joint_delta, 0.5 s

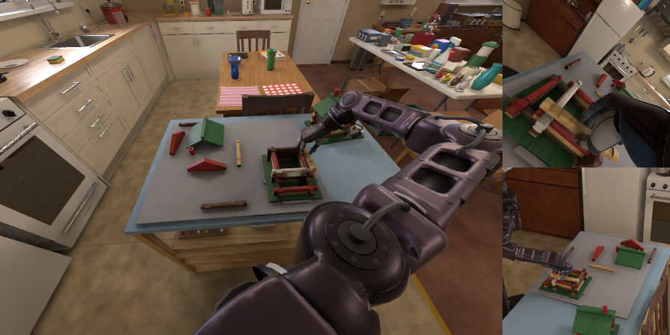R joints 85 109 -95 87 130 -71 -82, 276 -509 931, 0 0 -100, 65 76 0, 13, tips 12 26 104, 20 51 105, 5 53 104, -9 36 47, -18 35 42. Torso joints 638. Base. Head -45 49. Camera 105 -59 1356, 47 -46 -76, -70 -71 0

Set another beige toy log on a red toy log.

R498496477494510522504487t502514495i498491497m500495499r500500500l500500500 B500500500
